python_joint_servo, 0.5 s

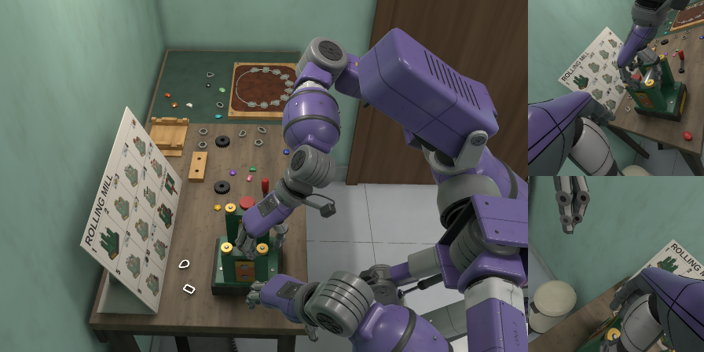R joints 146 8 -97 101 75 -71 76, 493 131 217, 0 0 -100, 93 38 0, 40, tips 15 18 124, 24 76 125, 6 71 124, -10 40 66. L joints 133 84 -72 113 107 -78 -7, 447 310 273, 0 0 -100, -77 64 0, 96, tips 15 12 123, 21 -106 124, 4 -106 125, -13 -107 122. Torso joints 317. Base. Camera 471 719 1095, 2 -67 -74, -100 -3 -1
right.servo_j([2.553, 0.144, -1.696, 1.762, 1.316, -1.234, 1.331])
right.gripper.move(0.040)
right.move_thumb(0.015, 0.018, 0.124)
right.move_index(0.024, 0.076, 0.125)
right.move_middle(0.006, 0.071, 0.124)
right.move_ring(-0.010, 0.040, 0.066)
left.servo_j([2.325, 1.467, -1.254, 1.970, 1.873, -1.365, -0.127])
left.gripper.move(0.096)
left.move_thumb(0.015, 0.012, 0.123)
left.move_index(0.021, -0.106, 0.124)
left.move_middle(0.004, -0.106, 0.125)
left.move_ring(-0.013, -0.107, 0.122)
torso.move(0.317)
base.move(0.000, 0.000, 0.000)

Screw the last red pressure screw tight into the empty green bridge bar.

right.servo_j([2.522, 0.090, -1.708, 1.605, 1.329, -1.197, 1.230])
right.gripper.move(0.043)
right.move_index(0.023, 0.076, 0.125)
right.move_middle(0.006, 0.076, 0.125)
left.servo_j([2.322, 1.467, -1.256, 1.970, 1.873, -1.362, -0.129])
